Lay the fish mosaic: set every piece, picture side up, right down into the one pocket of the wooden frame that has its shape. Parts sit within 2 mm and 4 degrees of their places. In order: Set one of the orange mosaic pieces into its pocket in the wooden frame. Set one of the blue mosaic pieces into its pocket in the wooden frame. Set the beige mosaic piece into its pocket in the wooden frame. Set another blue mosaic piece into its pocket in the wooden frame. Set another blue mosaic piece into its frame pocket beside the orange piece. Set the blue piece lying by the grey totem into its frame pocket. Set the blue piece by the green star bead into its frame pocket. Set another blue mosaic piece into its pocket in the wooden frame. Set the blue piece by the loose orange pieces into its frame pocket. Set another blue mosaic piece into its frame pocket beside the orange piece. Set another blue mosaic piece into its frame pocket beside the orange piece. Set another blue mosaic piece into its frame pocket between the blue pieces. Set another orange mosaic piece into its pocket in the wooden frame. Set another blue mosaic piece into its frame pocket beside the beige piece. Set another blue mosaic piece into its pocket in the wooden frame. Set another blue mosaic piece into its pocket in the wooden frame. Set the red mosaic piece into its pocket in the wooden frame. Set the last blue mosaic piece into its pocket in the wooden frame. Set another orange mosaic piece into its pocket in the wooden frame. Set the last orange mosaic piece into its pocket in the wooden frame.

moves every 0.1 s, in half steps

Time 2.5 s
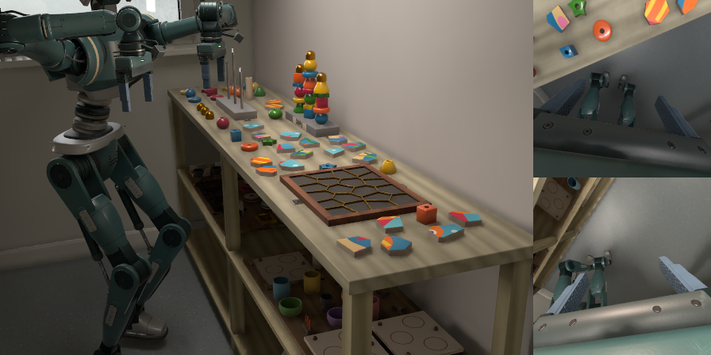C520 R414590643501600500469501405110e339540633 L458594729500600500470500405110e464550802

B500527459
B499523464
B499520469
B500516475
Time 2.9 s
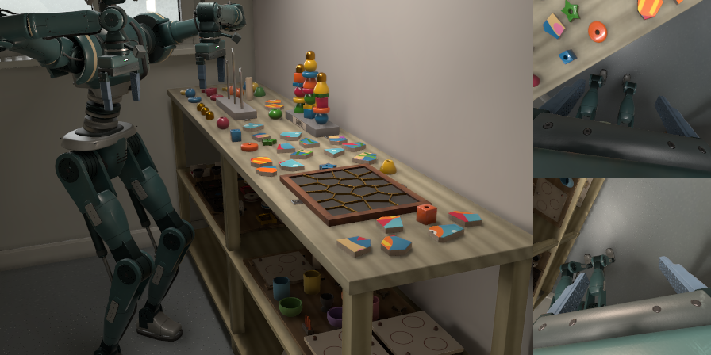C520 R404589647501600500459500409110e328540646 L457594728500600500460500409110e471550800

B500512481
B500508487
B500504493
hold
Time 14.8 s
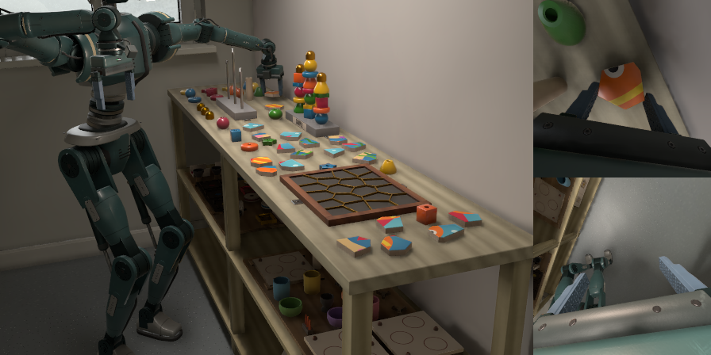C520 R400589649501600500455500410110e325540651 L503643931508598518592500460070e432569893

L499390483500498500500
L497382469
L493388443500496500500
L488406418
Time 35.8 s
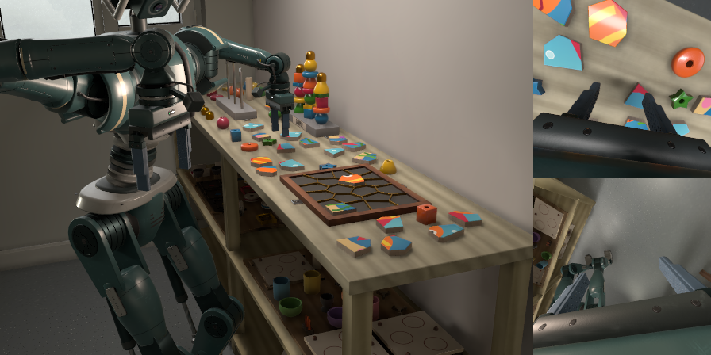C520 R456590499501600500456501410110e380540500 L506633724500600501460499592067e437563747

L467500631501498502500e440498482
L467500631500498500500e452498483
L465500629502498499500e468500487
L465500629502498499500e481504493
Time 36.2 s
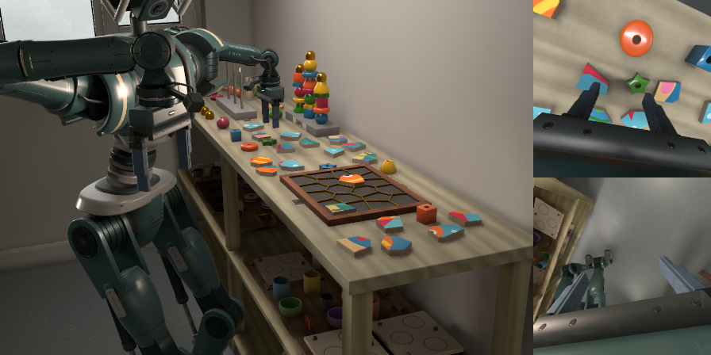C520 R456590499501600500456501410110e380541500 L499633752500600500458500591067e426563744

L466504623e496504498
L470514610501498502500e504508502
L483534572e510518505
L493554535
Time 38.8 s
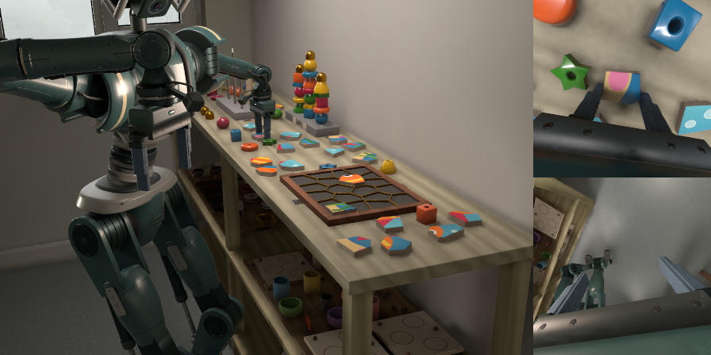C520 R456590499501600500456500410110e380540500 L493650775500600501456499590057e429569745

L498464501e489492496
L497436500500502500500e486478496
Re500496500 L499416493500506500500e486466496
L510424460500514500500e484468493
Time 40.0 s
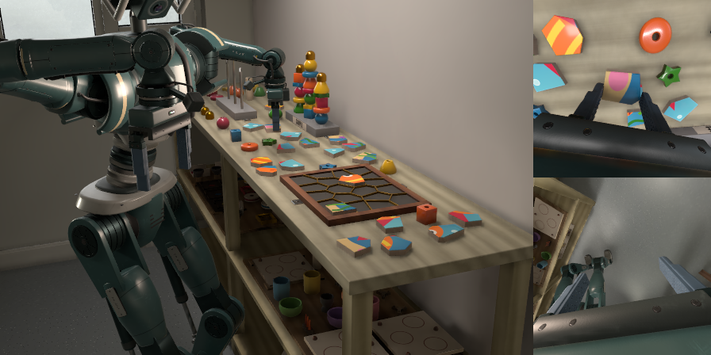C520 R455590499501600500456500410110e380540500 L505631728500600502502498600057e434562747

L533500372497534500500e591510517
L535502371497534500500e611508513
L535500371500536500500e629514506
L535498374500536500500e640516494
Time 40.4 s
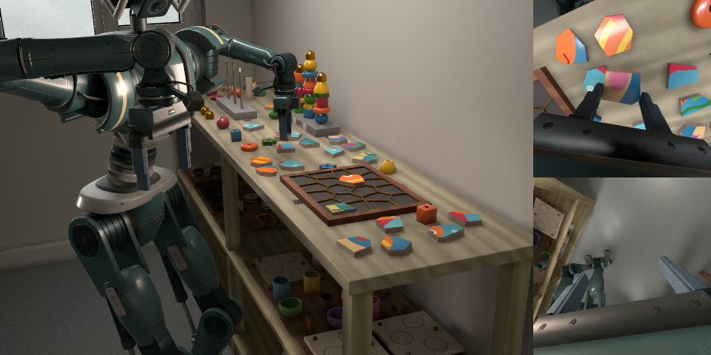C520 R456589499501600500456500410110e380540500 L512631702500600501527499596057e457563749

L535500374500534500500
L533500372498534501500
L533500372498534501500
L535500374497534500500
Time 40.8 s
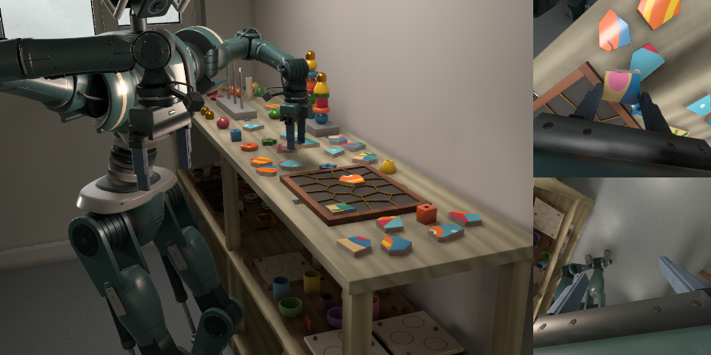C520 R456590499501600500456500410110e380540500 L519631675499600502550499587057e488566742

L535500371499534498500
L533498372499536498500
L533498372500536500500
L533500372498534501500
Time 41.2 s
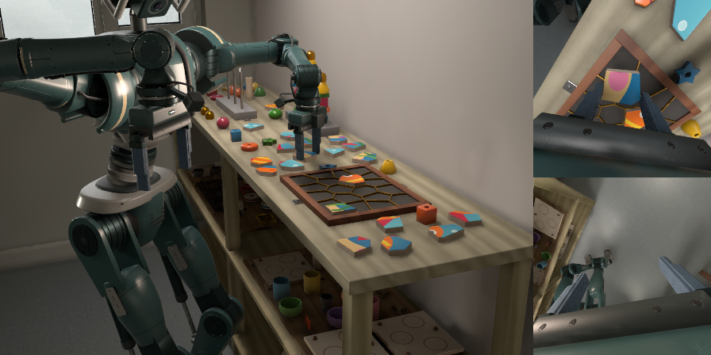C520 R456590499501600500456500410110e380540500 L526631649500600501570499571057e514569722

L535500371497534500500
L533500372499534498500e566500376
L533500375500534497500
L531502382499534498500
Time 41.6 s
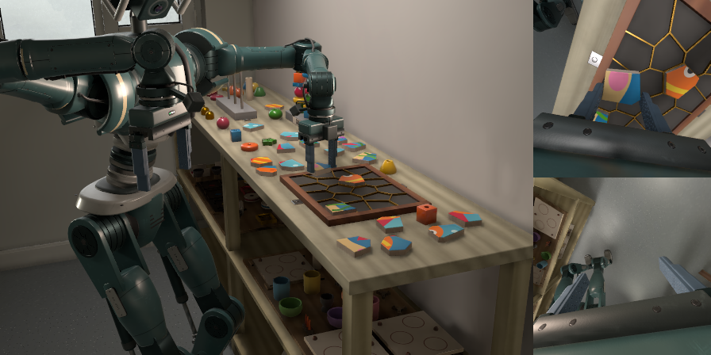C520 R456590499501600500456500410110e380541500 L533631622500600501585499552057e529570696

L529508395499532498500
L520532431499526498500
L510552465499520498500
L505554490499512498500
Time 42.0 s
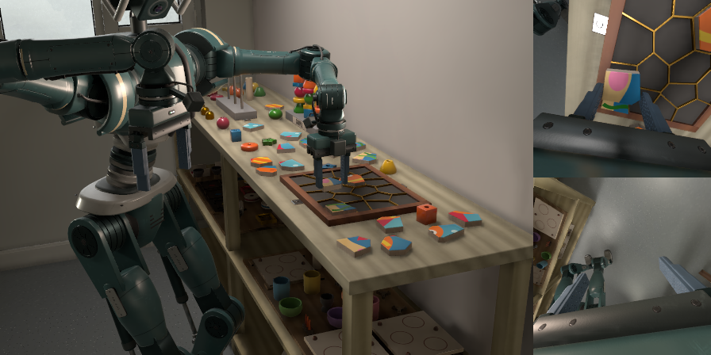C520 R456590499501600500456500410110e380540500 L537637606501600501594499535057e532573680

L502538499499508498500
L501518502
hold
hold
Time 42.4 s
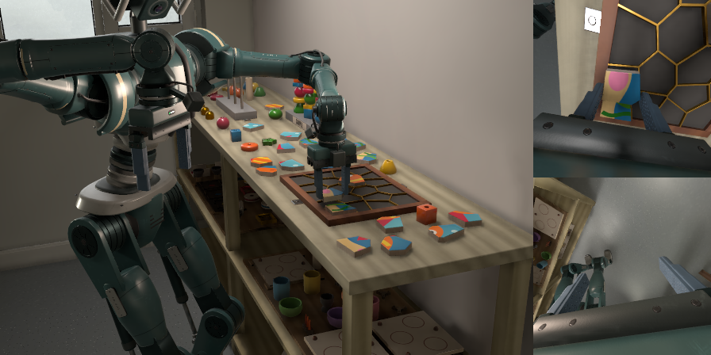C520 R456590499501600500456500410110e380540500 L538642606502600500595498532057e532575680

L500500500
L500502500
L500506500
L501512502
L501516502500500503500
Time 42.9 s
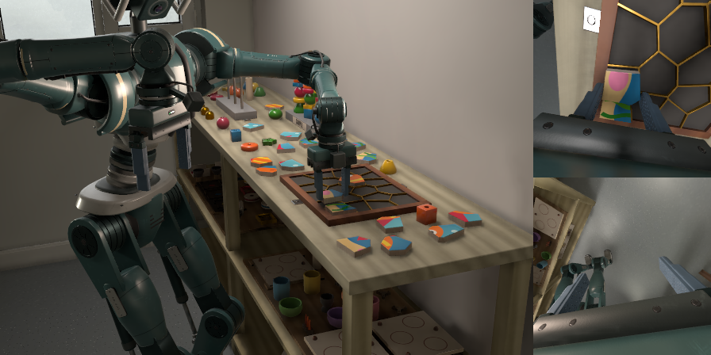C520 R456590499501600500456500410110e380540500 L538644606502600500595498532057e532576680

L500520500
L499516498
L500512500
L500506500
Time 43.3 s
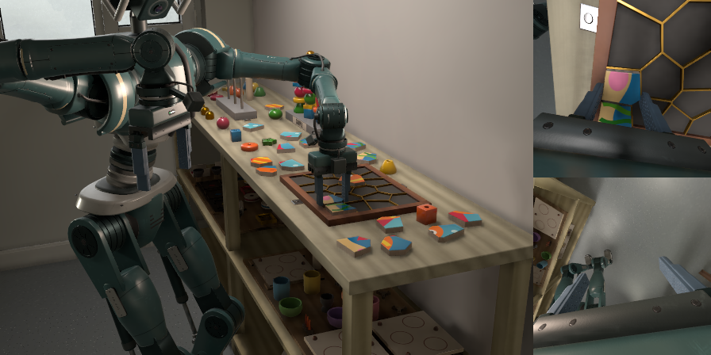C520 R456590499501600500456500410110e380540500 L538647606500600500595499532057e531578679

hold
hold
L500502500500500500508
hold
hold
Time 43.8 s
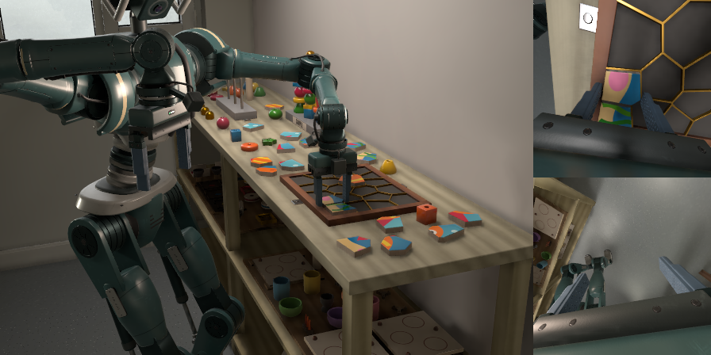C520 R456590499501600500456500410110e380540500 L538647606500600500595500532065e531578679

hold
hold
hold
L500482500500500500504
L500462506
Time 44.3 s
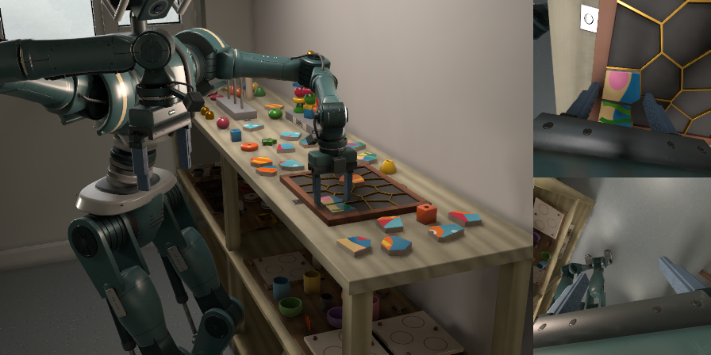C520 R456590499501600500456500410110e380540500 L538645606500600500595500532069e531578679

L493444529
L486440561
L479456596
L476480623e465480619
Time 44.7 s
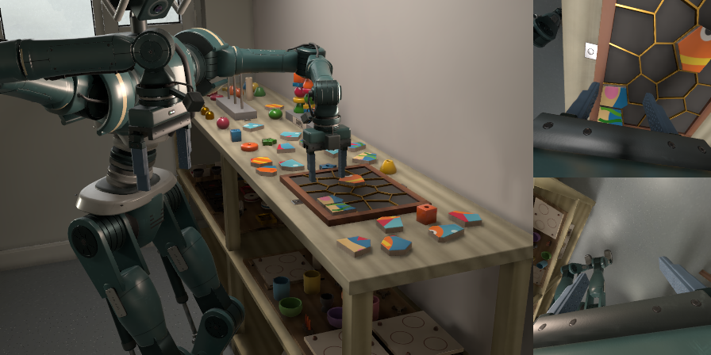C520 R456590499501600500456501410110e380540500 L535635621501600500595499532069e530572692

L472498637e448486631
L472500637501502502500e434490629
L470502635e420490625
L470500635
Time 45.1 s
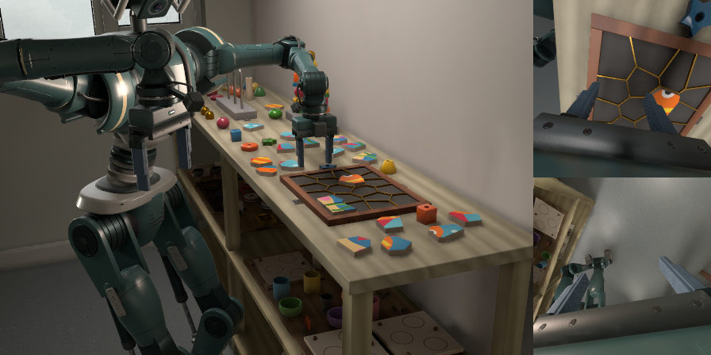C520 R456590499501600500456501410110e380540500 L529635649500600500595500531069e516570719

L470502638
L470502638
L472502637
L473500635
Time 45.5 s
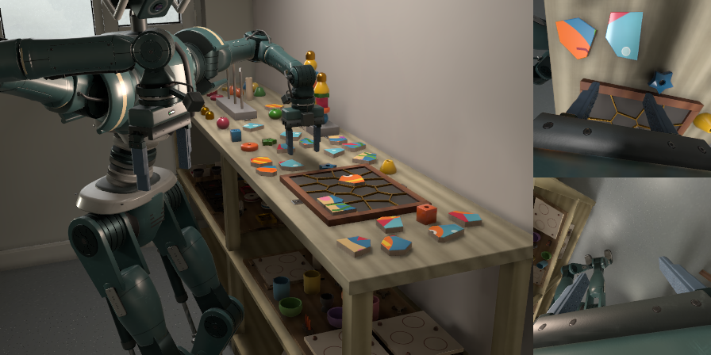C520 R456590499501600500456501410110e380540500 L523635678500600500595500531069e491567741

L472500637
L470500635e355486539
L472500637e362488523
L472500634e374488510
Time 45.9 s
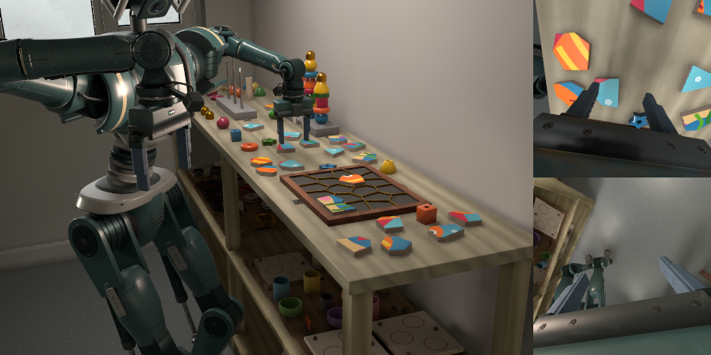C520 R455590499501600500456501410110e380540500 L517635706500600500595500531069e461564749

L471502632e394486498
L473508623e414488494
L481524598e448494494
L487540568
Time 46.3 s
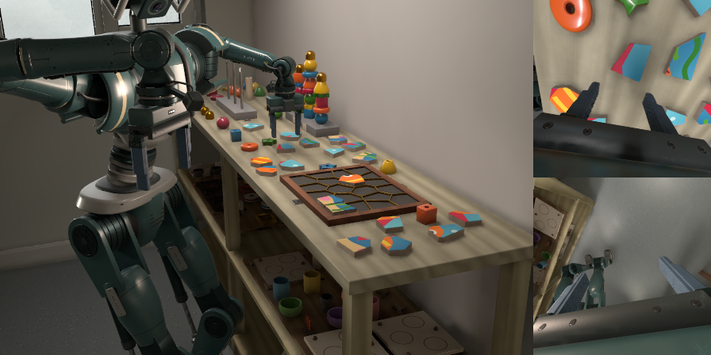C520 R455589499501600500456500410110e380540500 L512638729500600500595500531069e443561749

L494544536
L497534515
L500518503
hold
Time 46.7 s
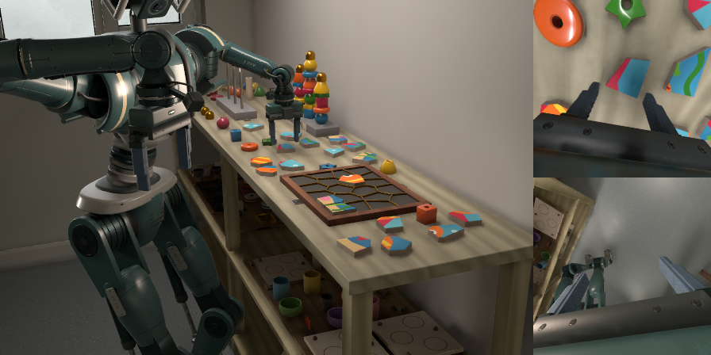C520 R456590499501600500456500410110e380540500 L511644732500600500595500531069e444562749

hold
L502500499
L502502499
L500506500
L500512500
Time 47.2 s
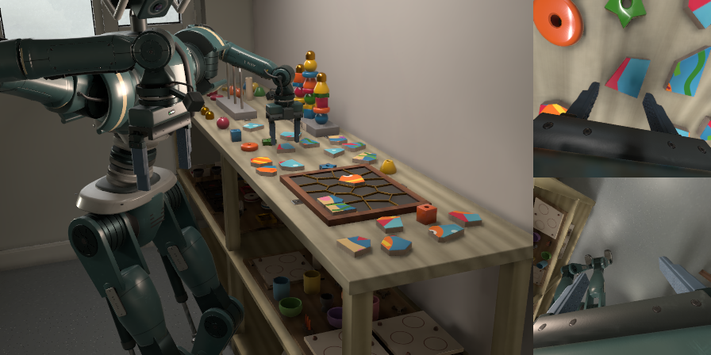C520 R456590499501600500456500410110e380540500 L511645732500600500595500531069e444562749

L501520502
L500524500
L500520500e501510502
L500514500e498510501
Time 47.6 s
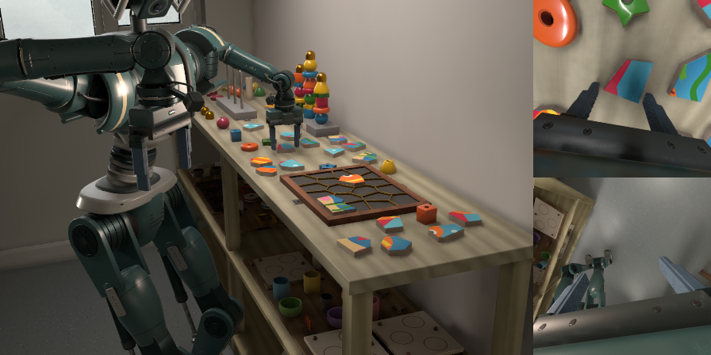C520 R456590499501600500456500410110e380540500 L511649732500600500595500531069e445563749

Le503504500
hold
hold
hold
L500500500500500500486
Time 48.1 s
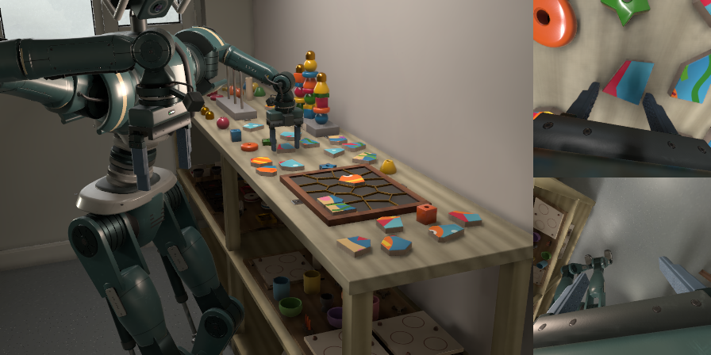C520 R456590499501600500456500410110e380540500 L511650732500600501595500531069e446563749

hold
hold
hold
hold
hold
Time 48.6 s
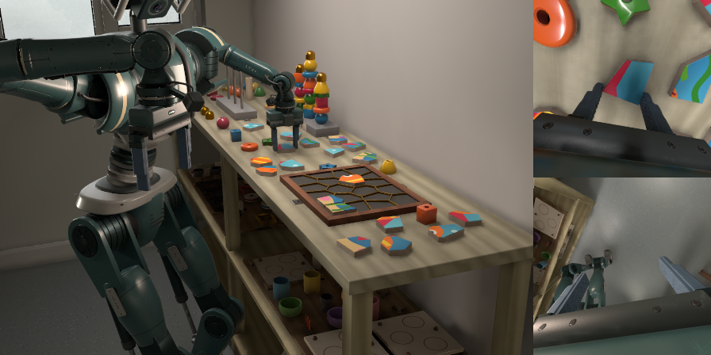C520 R456590499501600500456500410110e380540500 L511650732500600501595500531059e446563749

L500482500500502500500
L500460497500506500500
L504432486500514500500
L511418470500524500500e496492498
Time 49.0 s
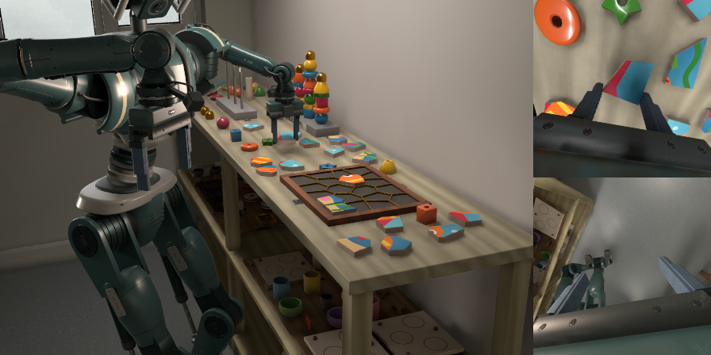C520 R456589499501600500456500410110e380540500 L512640730500600500597500524059e444561749

L527432433500534500500e527504504
L541458397500538500500
L550484376500540500500
L552494372500540500500
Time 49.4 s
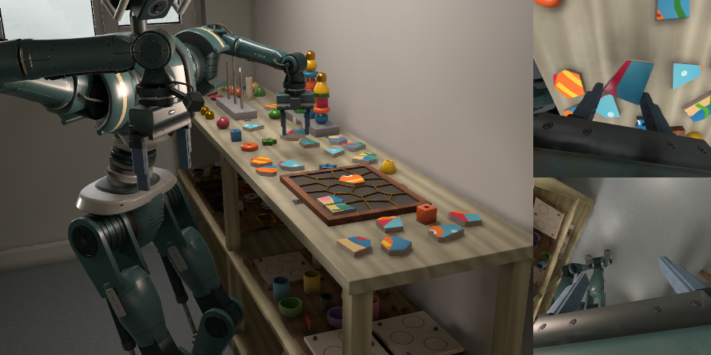C520 R456590499501600500456500410110e380540500 L521632709500600501600500497059e456562749

L550500371500542500500
L550500371500542500500
L550500371499542498500
L552500372499540498500
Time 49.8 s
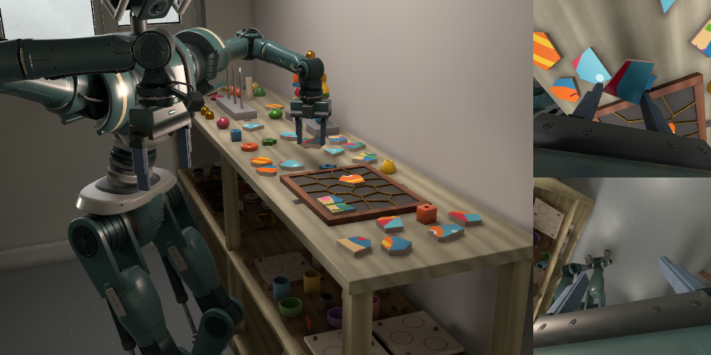C520 R456590499501600500456500410110e380540500 L531632682500600501594500467059e484566744

L550500371500540500500e632518430
L550500371500542500500e625510415
L552498369499542498500
L552498372499540498500
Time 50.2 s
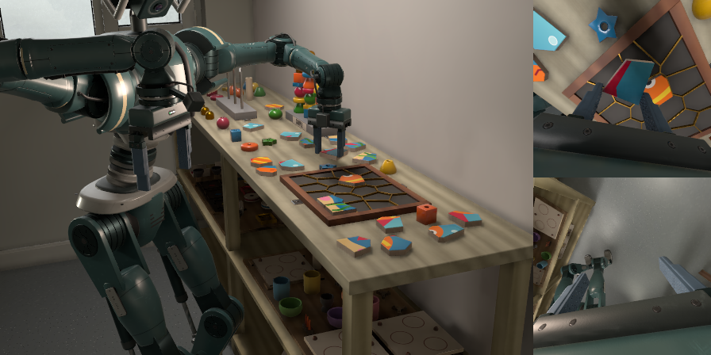C520 R456590499501600500456500410110e380540500 L542632655500600501581500441059e510569726

L550498371500540500500
L552500372500540500500
L550500371499542498500
L550500374497542497500
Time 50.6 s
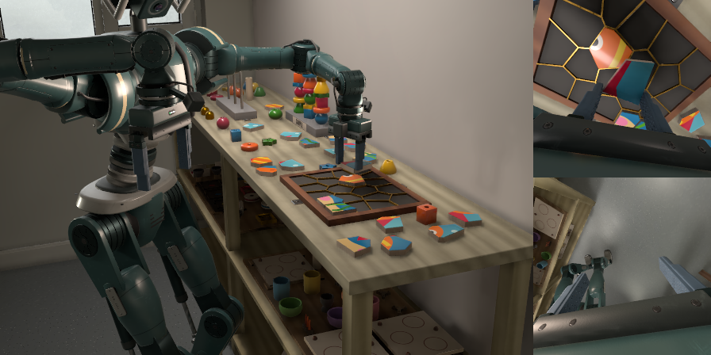C520 R456590499501600500456500410110e380540500 L552632629500600501560501420059e526571702

L548502378497540497500
L546508387499536498500
L537526411499530498500
L526542438499524498500
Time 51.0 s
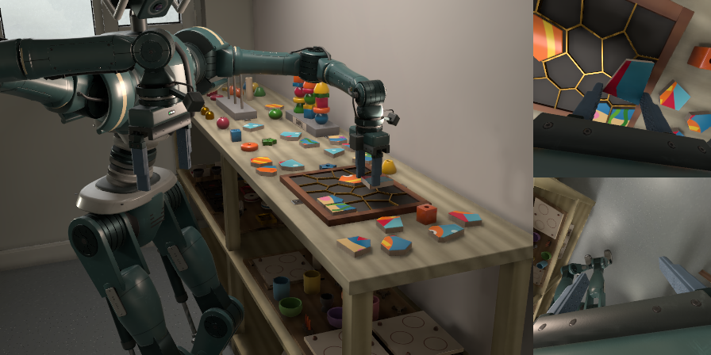C520 R456590499501600500456500410110e380540500 L560636607500600500539500408059e532573678

L515544469500518497500
L507534489499510498500
L502520499499504498500
hold
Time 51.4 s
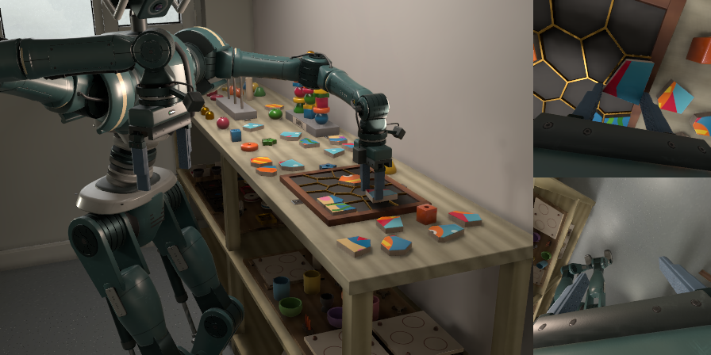C520 R456590499501600500456500410110e380540500 L562642605501600500533500405059e532576673

hold
hold
L500504500
L502512499
L502518499501500502500
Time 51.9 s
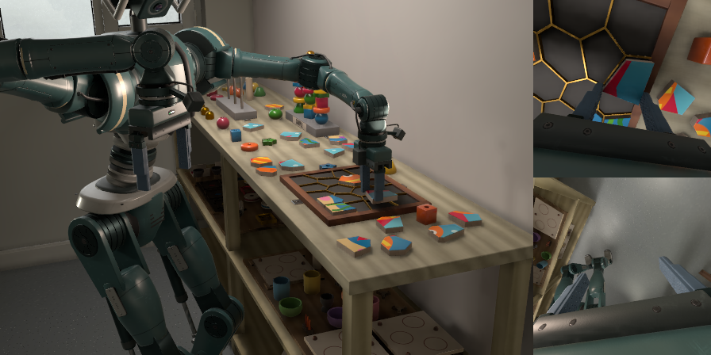C520 R456590499501600500456500410110e380540500 L562643605501600500533500405059e532577672

L500520500
L500518500
L500512500
L500506500
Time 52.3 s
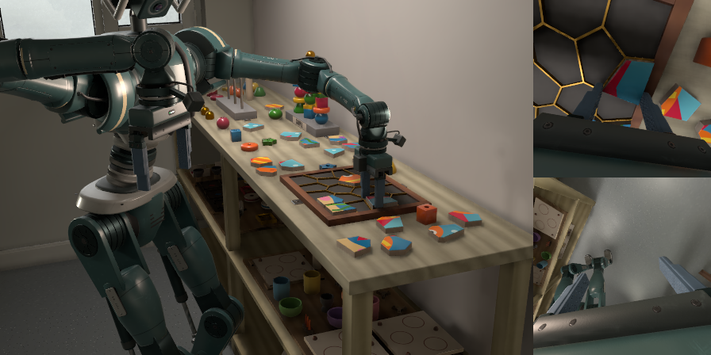C520 R456590499501600500456500410110e380540500 L562647605501600501533500405059e531579671

hold
hold
L500500500500500500510
L500500500500500500508
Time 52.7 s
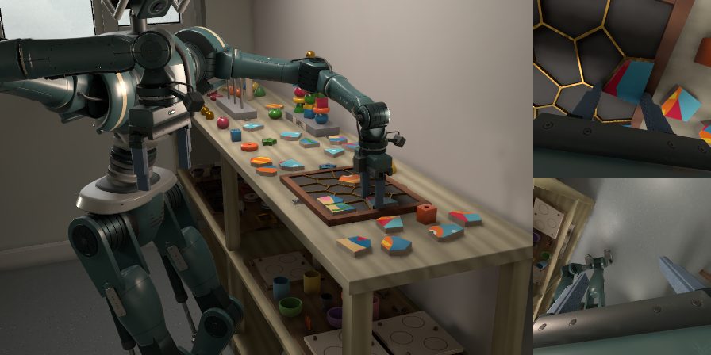C520 R456590499501600500456500410110e380540500 L562647605501600501533500405065e531579671

hold
hold
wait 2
L500484500
L500468506500498500500
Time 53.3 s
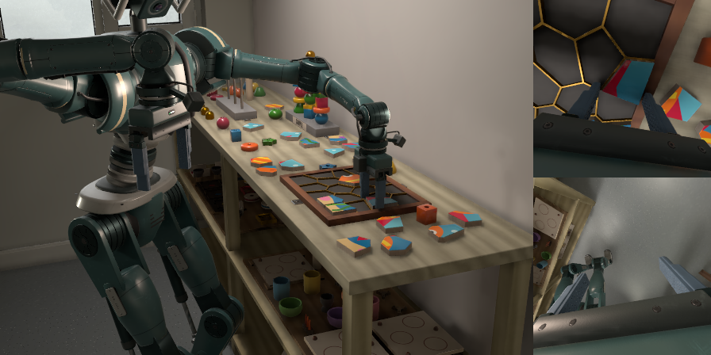C520 R456590499501600500456500410110e380540500 L562646605501600501533500405067e531578672

L498450525500494500500
L494444552500490500500
L490458587500488500500
L486480614500486500500e482478612
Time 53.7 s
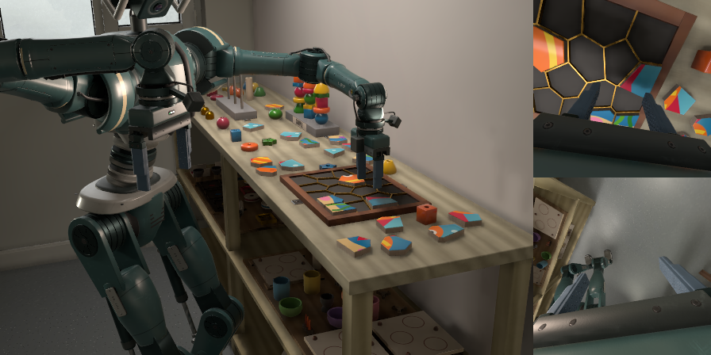C520 R456590499501600500456501410110e380540500 L561636615501600500538500408067e531574683

L484496629500486503500
L484498629500486503500
L484500629501486502500
L484502629500486500500
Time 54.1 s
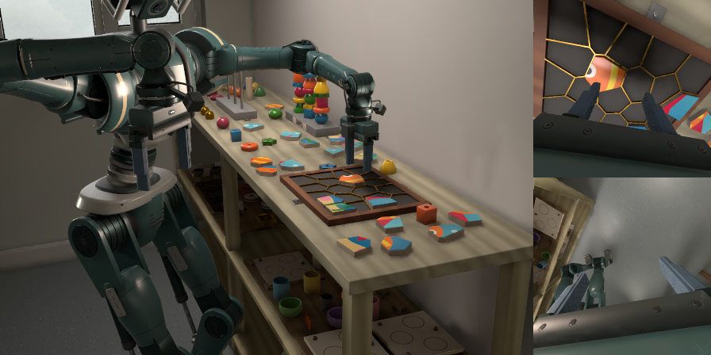C520 R456590499501600500456501410110e380540500 L557635641500600500548500412067e524571707

L485502628500486500500
L485500628501486502500
L485500628501486502500
L485502628501486502500
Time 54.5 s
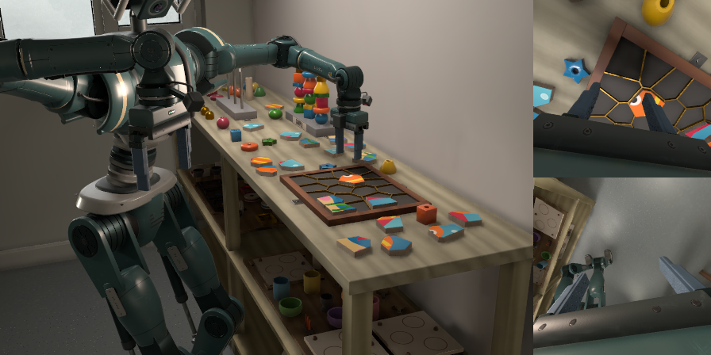C520 R456590499501600500456501410110e380540500 L554635668500600500556500417067e509570727

L484500629500484500500
L484500626500484500500
L482500628500486500500
L484500626501486502500
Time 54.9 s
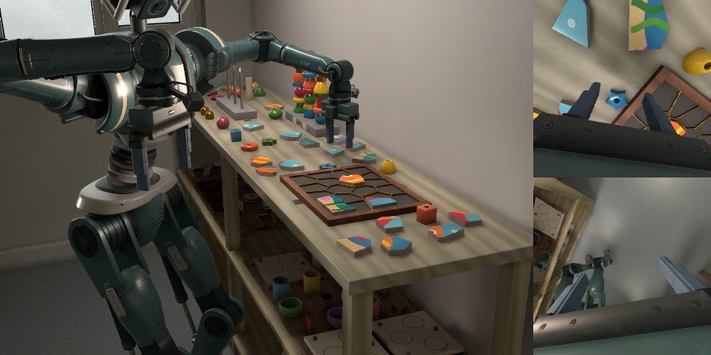C520 R456590499501600500456501410110e380540500 L551635695500600500565500424067e492567740

L487504621501486502500
L488512610500486500500
L490526584500490500500
L492538559500492500500
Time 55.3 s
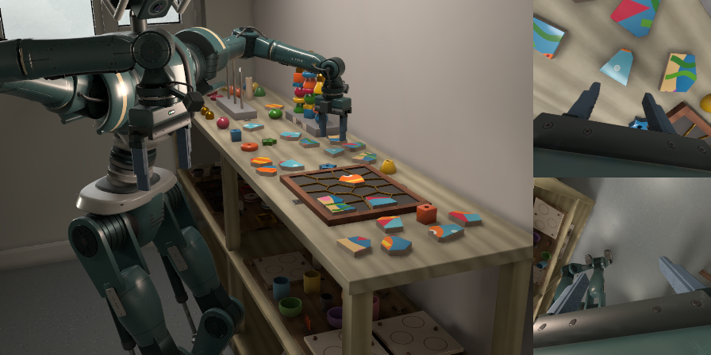C520 R455590499501600500456501410110e380540500 L548638717500600500572500430067e481565745

L497538531500494500500
L498532513
hold
L500506500
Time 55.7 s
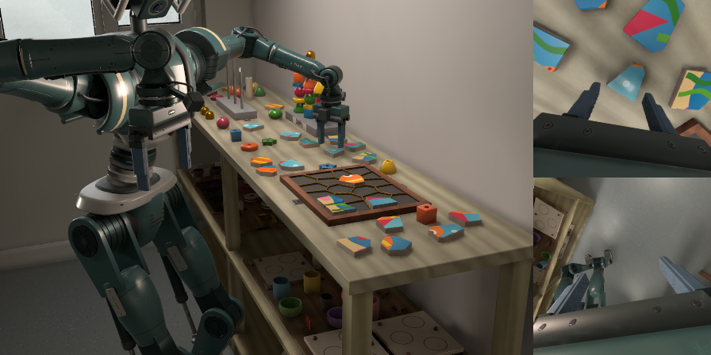C520 R456590499501600500456500410110e380540500 L547644722500600500573500432067e481564745

hold
hold
L500506500
L500512500
L500520500501502502500
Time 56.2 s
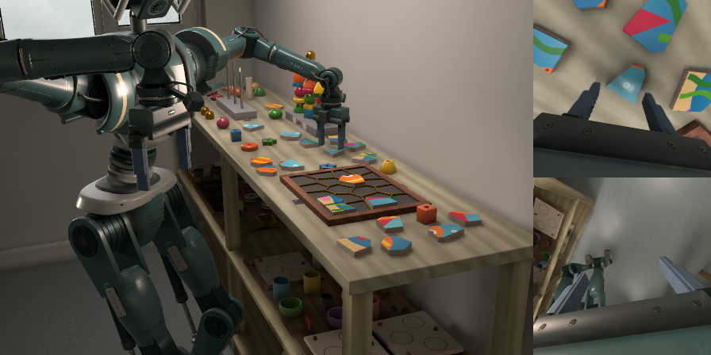C520 R456590499501600500456500410110e380540500 L547646722500600500573500432067e481565745

L500524500
L502520499
L500514500
hold
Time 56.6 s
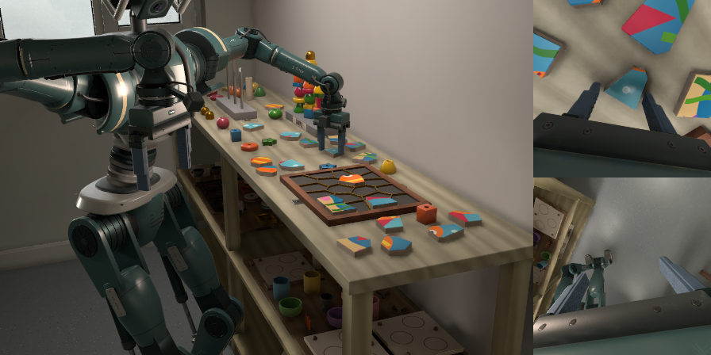C520 R456590499501600500456500410110e380540500 L548650722499600500573501431067e483565744

L500502500
hold
hold
L500500500500500500486
hold
